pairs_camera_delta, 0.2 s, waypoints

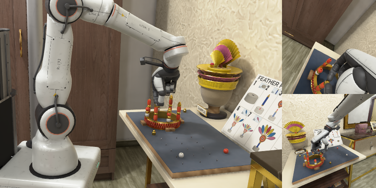R 69 47 1334, -7 96 26, -11 -27 96, 1, tips 24 49 155, 26 78 157, 9 64 89, -15 60 80, -31 59 73. Camera 527, 6 -96 -27

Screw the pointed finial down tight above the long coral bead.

position x=+0 y=+1 z=+0 rotation rx=+0.5 ry=+0.0 rz=-0.1 grip=+7 thumb thumb_x=-4 thumb_y=-4 thumb_z=+0 index index_x=+4 index_y=+4 index_z=+0 middle middle_x=+0 middle_y=-1 middle_z=+5 ring ring_x=+0 ring_y=-1 ring_z=+4 little little_x=+1 little_y=-1 little_z=+4
